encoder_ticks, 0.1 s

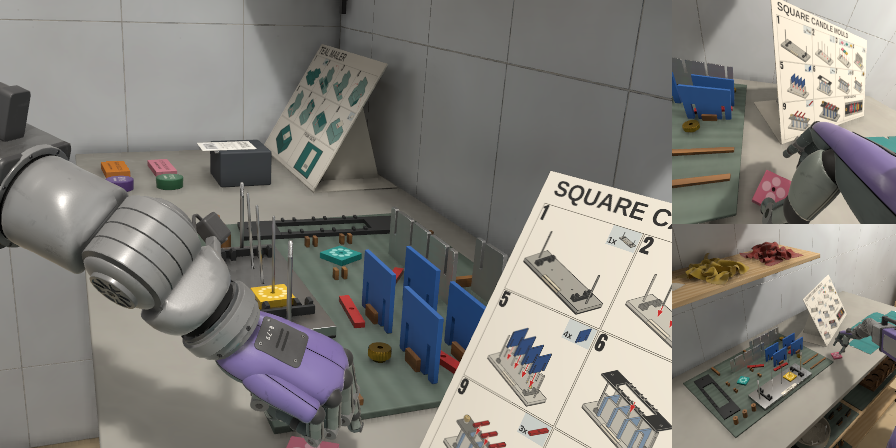R joints 46 73 71 37 -42 -20, 564 -374 854, 26 32 -91, 78 -62 0, 35, tips 15 10 122, 15 85 123, 6 36 87, -9 31 79, -18 32 70. Torso joints 690. Base. Camera 311 -895 1229, 43 84 -32, 90 -44 4
2570,2881,71,2466,1570,1819,35,15,10,122,15,85,123,6,36,87,-9,31,79,-18,32,70,690,0,0,2048

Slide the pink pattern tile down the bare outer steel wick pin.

2568,2870,72,2473,1580,1811,36,15,10,122,15,86,123,6,36,86,-9,31,77,-18,32,71,690,0,0,2048
